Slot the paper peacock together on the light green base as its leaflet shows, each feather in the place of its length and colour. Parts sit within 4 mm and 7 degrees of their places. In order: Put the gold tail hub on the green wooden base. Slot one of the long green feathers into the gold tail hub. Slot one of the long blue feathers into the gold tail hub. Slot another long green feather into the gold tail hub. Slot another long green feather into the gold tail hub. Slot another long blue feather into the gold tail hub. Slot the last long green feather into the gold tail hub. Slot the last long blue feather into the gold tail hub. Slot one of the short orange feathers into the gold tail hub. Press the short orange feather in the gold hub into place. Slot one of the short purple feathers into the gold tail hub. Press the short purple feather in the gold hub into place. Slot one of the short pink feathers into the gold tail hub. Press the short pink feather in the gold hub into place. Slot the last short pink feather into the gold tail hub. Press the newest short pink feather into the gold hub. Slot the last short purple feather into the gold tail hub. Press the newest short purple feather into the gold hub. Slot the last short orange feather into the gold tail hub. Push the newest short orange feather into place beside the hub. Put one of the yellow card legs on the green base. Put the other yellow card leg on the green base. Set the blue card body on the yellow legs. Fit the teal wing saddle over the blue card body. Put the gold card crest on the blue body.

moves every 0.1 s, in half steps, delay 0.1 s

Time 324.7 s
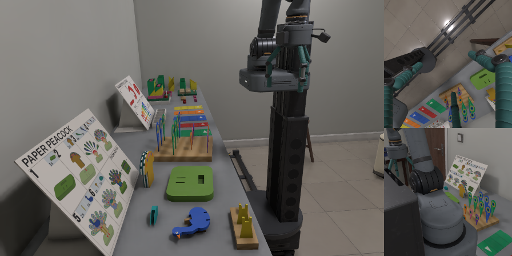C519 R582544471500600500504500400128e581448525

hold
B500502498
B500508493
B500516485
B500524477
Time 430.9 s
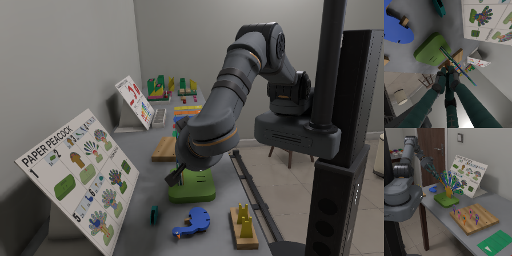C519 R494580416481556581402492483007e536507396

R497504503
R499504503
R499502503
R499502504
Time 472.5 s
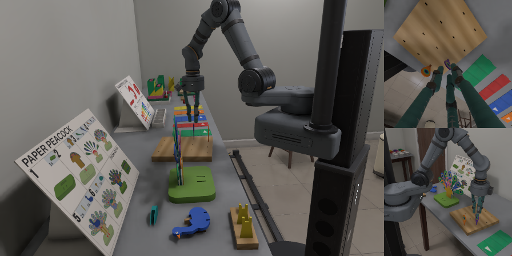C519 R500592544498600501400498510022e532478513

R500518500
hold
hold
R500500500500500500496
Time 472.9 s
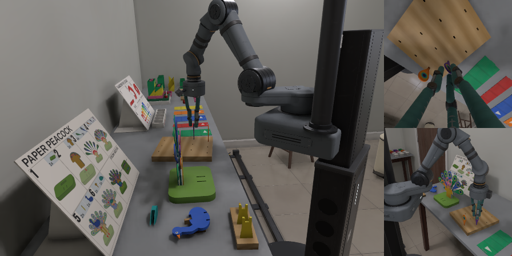C519 R500595544497600501400497510022e531479513

hold
R500500500500500500485
hold
hold
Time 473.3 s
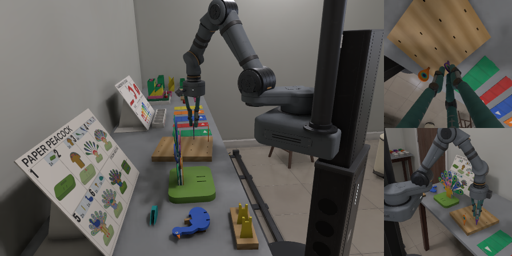C519 R500595544497600501400497510014e531479513

hold
hold
hold
R500476500
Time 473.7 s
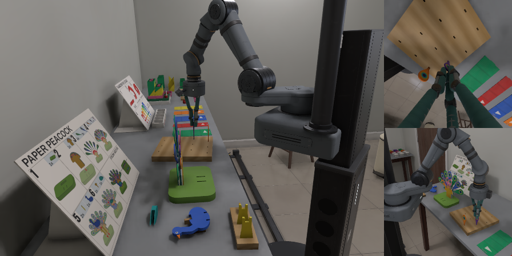C519 R500595544497600501401497510008e531479513

R500454492498500501500
R498446461490498501500
R494448427482496503500
R490454400474496504500
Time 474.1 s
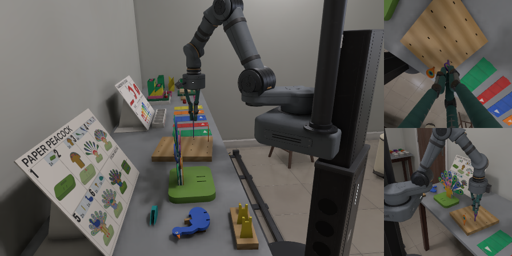C519 R500586538496600496400497509008e534476509

R490458388470494505500
R490458382470494505500
R490456382470494505500
R490456380468494506500
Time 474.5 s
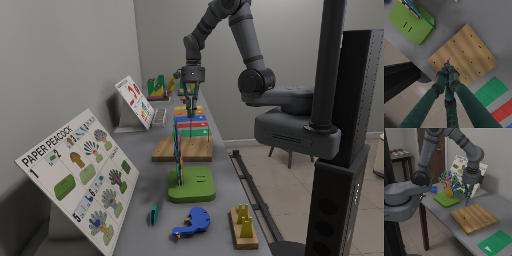C519 R498576515493597477400494506008e540472501

R490458382468496506500
R491458383468496506500
R489460384468494506500e507496468
R487472397475496506500
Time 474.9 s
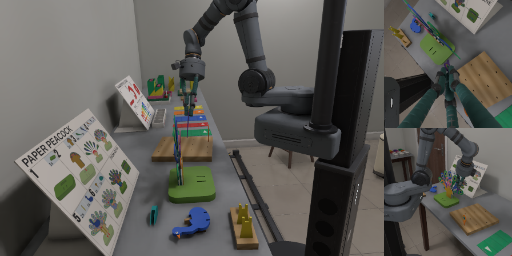C519 R496567489490589456401491504008e544470494

R486490414480498504500
R486508442486498502500
R487520466
R493520483
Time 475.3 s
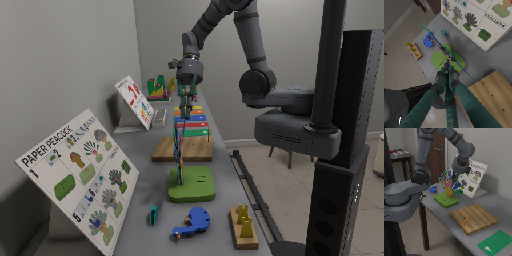C519 R493566473489583445401489503008e543470489

R500514492
R501508496
R499506498
R499504498
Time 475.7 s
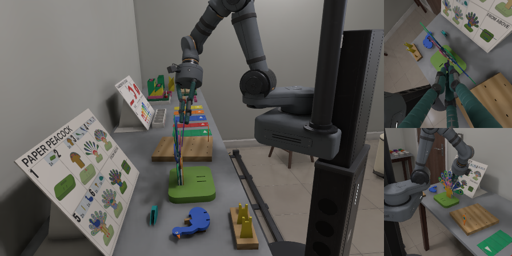C519 R492569471489582445401489503008e540471489

hold
hold
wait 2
R497502499
R497506497
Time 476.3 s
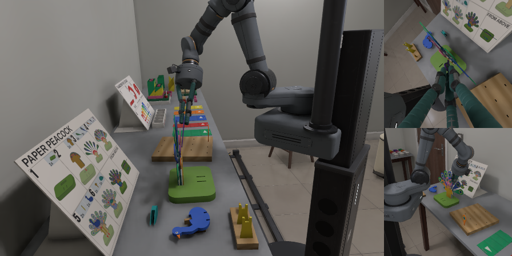C519 R492569471489582445401488503008e540471489

R494506495
R494506495
R497506497
R499504498
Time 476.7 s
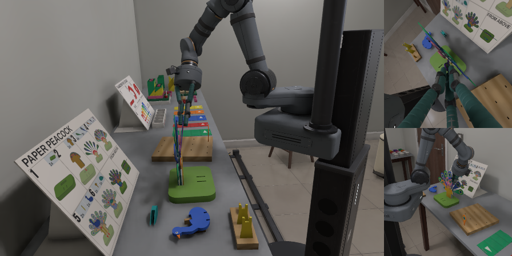C519 R491570470489582445401489503008e539471489

R499504498
R499504498
R499504498
R499504498
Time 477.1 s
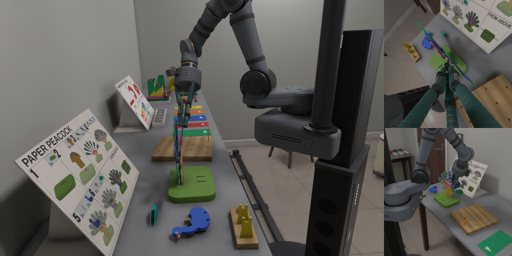C519 R491571470489582445401489503008e538471489

R501504496
R501504496
R499504498
hold
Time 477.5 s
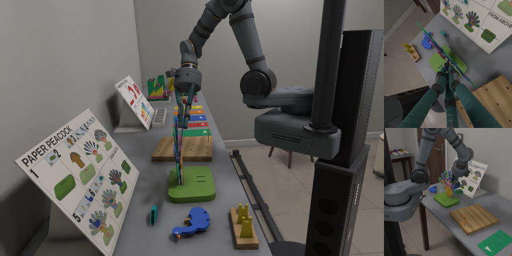C519 R491572469489583445401488503008e538472488

hold
hold
hold
R494504495500494494500
R487508493502490487500
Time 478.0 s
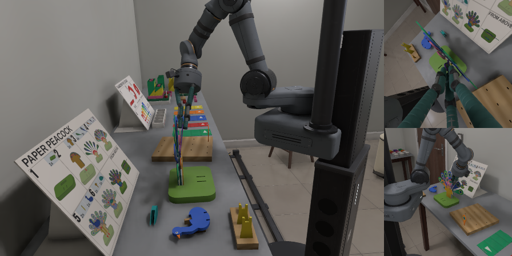C519 R491572469489583445401488503008e538472488

R487508493503490489500
R494506494501496496506
hold
R500500500500500500500
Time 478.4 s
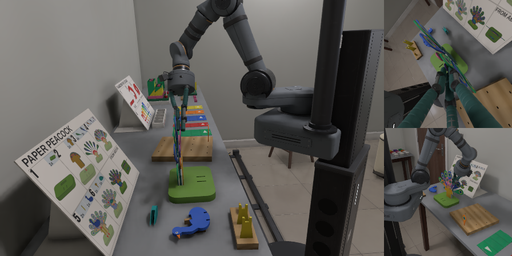C519 R489574467498584445400496497008e531474489

hold
hold
R501492504501502502500
R501482510499504504500
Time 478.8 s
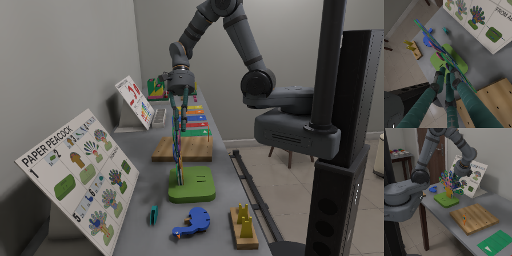C519 R489574467498584445400496497014e531474489

R504482513500506508500
R508488512499506511500
R518500517499506511500
R526512523499506511500
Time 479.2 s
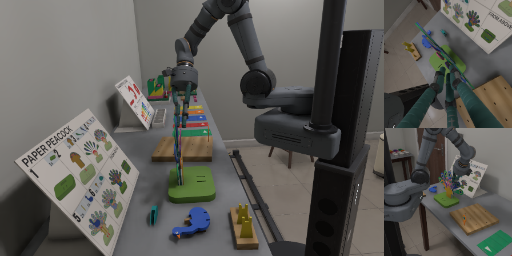C519 R490571470491583445401490501014e537472489

R518514509500504506500
R501510491
R494508481
R494508481
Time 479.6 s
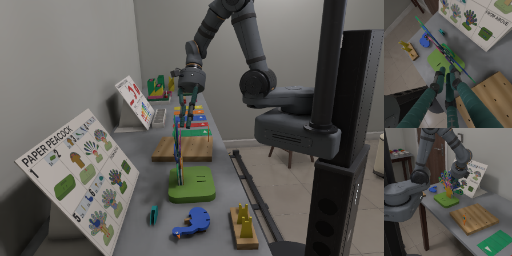C519 R493573472485582445401485504014e540471489

R495508483
R497506484
R498504488
R498500492
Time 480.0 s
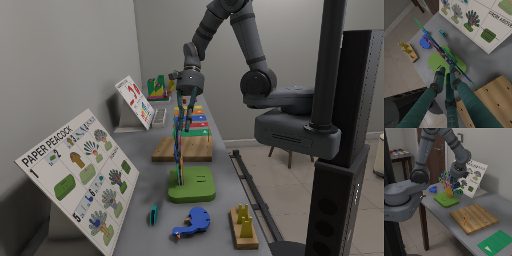C519 R492575468486583446401485504014e539471488

hold
R499500498
hold
hold
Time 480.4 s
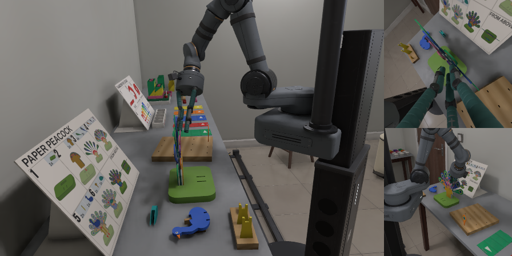C519 R492575467485583446401485504014e539471487

R503498501
R512488513
R524478530504502499510
R532492563511502496500
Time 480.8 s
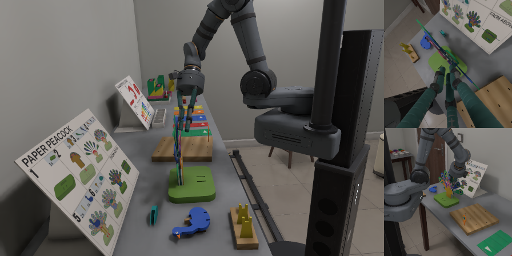C519 R493573469485583446401485504014e542470487

R536512589520502492512
R535526604524504488500
R535530611528504489500
R537530612531504490500
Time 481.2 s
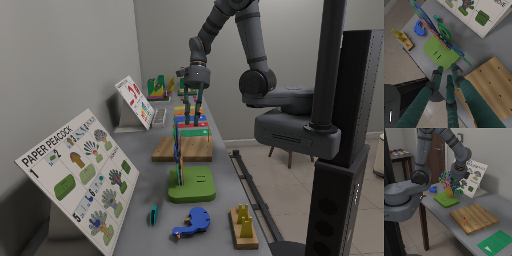C519 R500575485488590457401489505026e545470490

R538528610531504490500
R538530610528504489500
R537530610529504491500
R533528607529504491500
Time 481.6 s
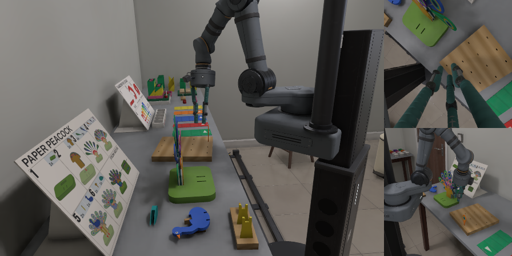C519 R508581509494597477400495506026e545470496

R531522593527504492500
R526518576523504493500
R518514557517502495500
R511510534510500497500
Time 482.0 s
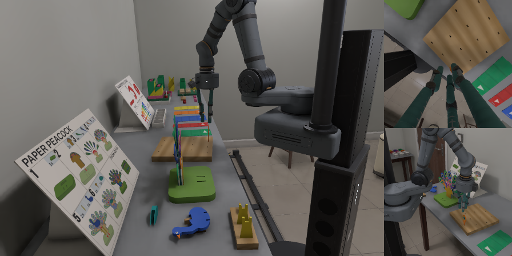C519 R515586529499600495400499509026e544471501

R505504515506500498500
hold
R500500500
hold
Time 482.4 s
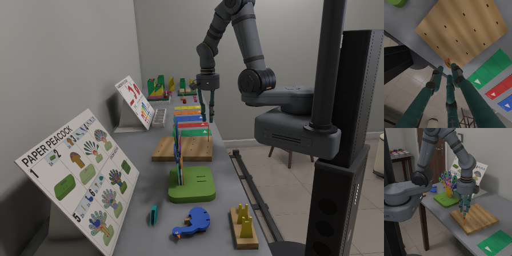C519 R517587534500600500400500509026e543471502

hold
R502518499501502504497
R501534497502502506496
R501538497501500504500
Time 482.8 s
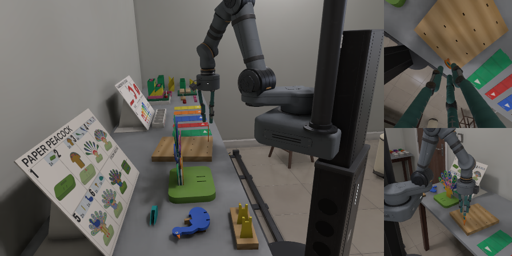C519 R517589534499600500400499510026e543472503

R500532500
R500516500
R500504500
hold
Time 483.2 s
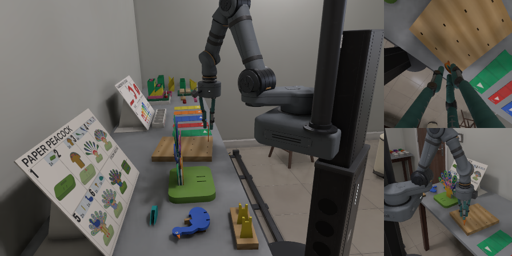C519 R517595534497600501400497510022e540473506

R500500500500500500496
hold
R500500500500500500485
hold
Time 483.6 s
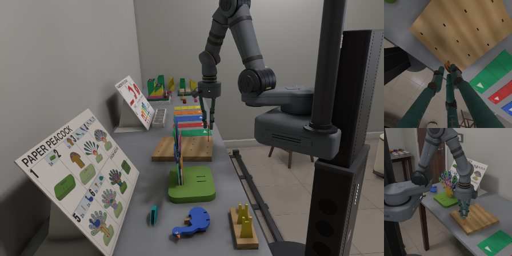C519 R517595534497600501400497510018e540473506

hold
hold
hold
R500500500500500500497
